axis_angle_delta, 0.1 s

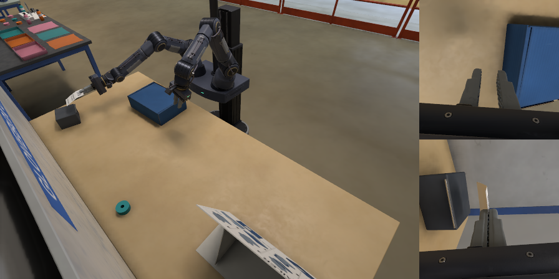R 835 -233 960, 98 -15 -12, 11 -2 99, 0. L 538 287 961, 9 -33 -94, 4 -94 34, 20. Base. Camera 1077 1152 1675, -46 -54 -70, -72 69 -6

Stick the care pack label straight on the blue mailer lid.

right position: -2.8 1.2 1.2; rotation: -0.02 0.04 1.00 1.5; gripper: 0.0
left position: 0.0 0.0 0.0
base: 0.0 0.0 0.0
